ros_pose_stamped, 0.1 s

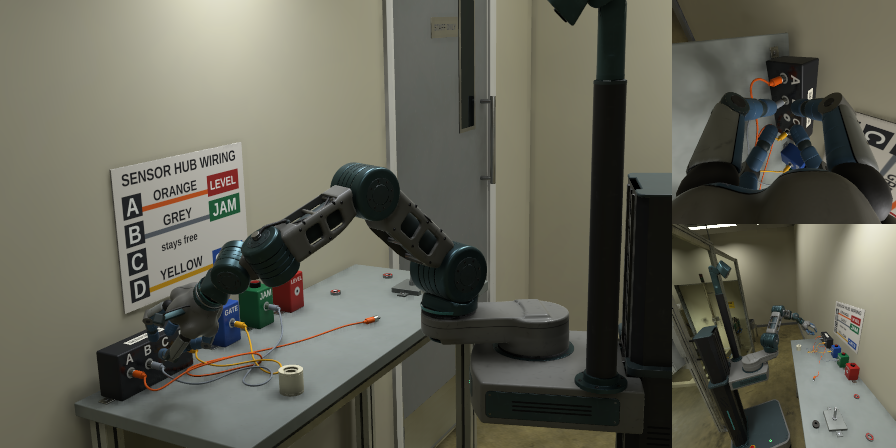R 729 235 122, 68 -32 -66, 12 -84 53, 33, tips 0 -26 157, 26 0 158, 0 26 157, -26 0 157. Base. Camera 35 1632 683, 24 -94 -22, -97 -24 -4
pose: {position: {x: 0.7288, y: 0.2347, z: 0.1222}, orientation: {x: 0.898, y: 0.158, z: 0.336, w: 0.237}}
gripper: {position: 0.0335}
thumb: {thumb_x: 0.0000, thumb_y: -0.0264, thumb_z: 0.1574}
index: {index_x: 0.0260, index_y: 0.0000, index_z: 0.1576}
middle: {middle_x: 0.0000, middle_y: 0.0261, middle_z: 0.1573}
ring: {ring_x: -0.0262, ring_y: 0.0000, ring_z: 0.1571}
base: {forward: 0.0000, left: 0.0000, turn_left: 0.000}

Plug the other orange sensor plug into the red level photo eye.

pose: {position: {x: 0.7018, y: 0.1902, z: 0.1219}, orientation: {x: 0.912, y: 0.071, z: 0.306, w: 0.263}}
gripper: {position: 0.0334}
thumb: {thumb_x: 0.0000, thumb_y: -0.0262, thumb_z: 0.1573}
index: {index_x: 0.0260, index_y: 0.0000, index_z: 0.1575}
middle: {middle_x: 0.0000, middle_y: 0.0258, middle_z: 0.1575}
ring: {ring_x: -0.0270, ring_y: 0.0000, ring_z: 0.1572}
